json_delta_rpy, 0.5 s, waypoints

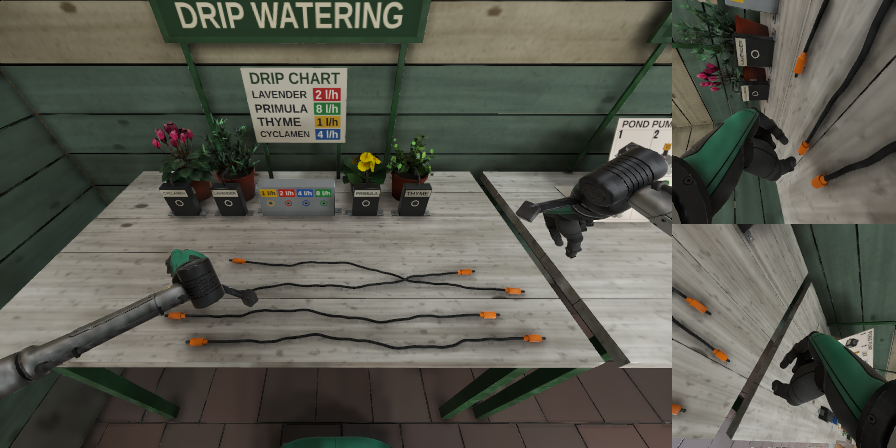R 444 -464 157, -25 -43 -87, 97 -14 -21, 11, tips 15 28 124, 15 65 125, 6 44 74, -10 40 66, -22 39 60. L 431 352 42, -7 70 -71, -100 -10 0, 12, tips 15 -28 125, 15 -65 126, 6 -44 74, -10 -40 66, -21 -39 60. Base. Head 0 40. Camera 108 -1 540, 72 0 -69, -1 -100 0

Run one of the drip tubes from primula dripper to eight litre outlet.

{"right": {"position": {"x": 43.5, "y": 143.5, "z": -69.4}, "rotation": {"roll": -18.7, "pitch": -8.8, "yaw": 17.1}, "thumb": {"thumb_x": -0.6, "thumb_y": -0.1, "thumb_z": 0.2}, "index": {"index_x": -0.4, "index_y": 0.1, "index_z": 0.3}, "middle": {"middle_x": 0.2, "middle_y": -0.1, "middle_z": 0.1}, "ring": {"ring_x": -0.1, "ring_y": 0.3, "ring_z": -0.9}, "little": {"little_x": 0.2, "little_y": 0.1, "little_z": 0.0}}, "left": {"position": {"x": 0.0, "y": 0.0, "z": -0.2}, "thumb": {"thumb_x": 0.0, "thumb_y": -0.1, "thumb_z": 0.0}, "index": {"index_x": -0.2, "index_y": -0.4, "index_z": 0.0}, "middle": {"middle_x": 0.2, "middle_y": 0.1, "middle_z": 0.4}, "ring": {"ring_x": -0.1, "ring_y": 0.0, "ring_z": 0.0}, "little": {"little_x": 0.2, "little_y": 0.0, "little_z": 0.1}}, "base": {"forward": 0.0, "left": -0.1, "turn_left": 0.0}}
